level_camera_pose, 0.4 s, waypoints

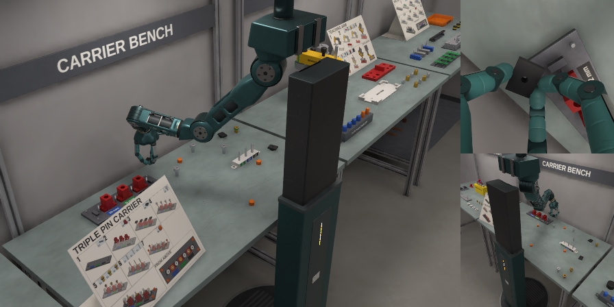R -346 1084 1731, -2 100 -5, -25 -5 -97, 21, tips 0 -39 153, 9 5 149, -7 4 152. Base. Camera 1174, -1 52 85, 100 1 0
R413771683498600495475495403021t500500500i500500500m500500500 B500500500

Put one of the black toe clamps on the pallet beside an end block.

R414771673502600497550496414007t500506498i499500500m506497496 B500500501
